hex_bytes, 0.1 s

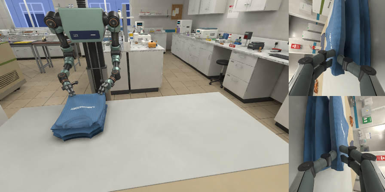R -541 503 932, 61 32 -73, 5 -93 -37, 4, tips 0 -8 144, 12 13 147, -12 13 146. L -339 503 955, -38 32 -86, -5 93 37, 1, tips 0 8 143, 12 -10 146, -12 -11 146. Base. Camera 1412, -1 48 88, 100 1 0

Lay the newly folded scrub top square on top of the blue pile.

8007E97FE800800800FFF800800800800800800800800800801813806800800800FFF800800800800800800800800800800800800
